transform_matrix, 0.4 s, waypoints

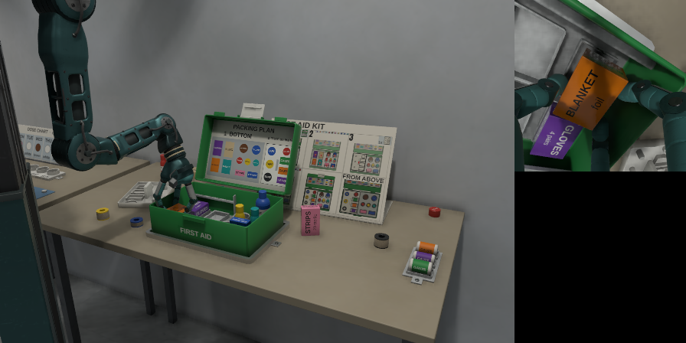R 291 84 867, -16 10 -98, -62 77 18, 50, tips 0 -45 154, 24 14 152, -24 14 153. Base. Camera 72 -1119 1391, 36 88 -33, 92 -38 -3
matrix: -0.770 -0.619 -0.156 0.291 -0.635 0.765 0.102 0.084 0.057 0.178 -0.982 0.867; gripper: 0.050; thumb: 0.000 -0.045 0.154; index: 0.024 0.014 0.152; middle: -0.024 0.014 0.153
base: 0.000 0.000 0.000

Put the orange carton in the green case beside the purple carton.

matrix: -0.765 -0.628 -0.142 0.291 -0.641 0.762 0.086 0.085 0.054 0.157 -0.986 0.863; gripper: 0.035; thumb: 0.000 -0.040 0.153; index: 0.021 0.012 0.151; middle: -0.020 0.012 0.151
